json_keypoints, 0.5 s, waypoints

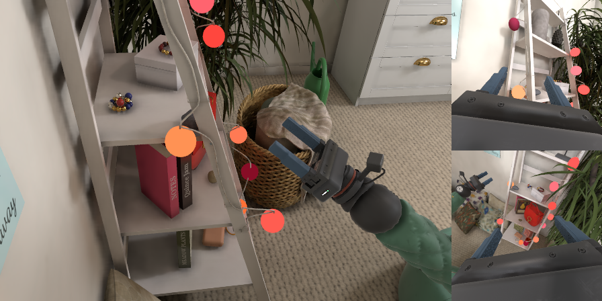R 584 -58 1008, 46 81 -37, 85 -29 44, 110. L 579 560 851, 86 19 47, 25 -97 -8, 78. Camera 357 1058 1261, 44 -63 -64, -80 -60 4
{"right": {"points": [528.8, -154.3, 1051.8, 529.0, -38.7, 979.3, 639.8, -76.5, 1035.9]}, "left": {"points": [475.3, 537.9, 794.6, 591.3, 513.0, 846.8, 566.9, 607.6, 854.3]}}

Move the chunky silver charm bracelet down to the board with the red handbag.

{"right": {"points": [528.6, -153.9, 1051.3, 528.9, -38.3, 978.8, 639.6, -76.1, 1035.5]}, "left": {"points": [547.1, 459.9, 753.1, 658.2, 477.3, 817.6, 613.5, 562.1, 797.2]}}
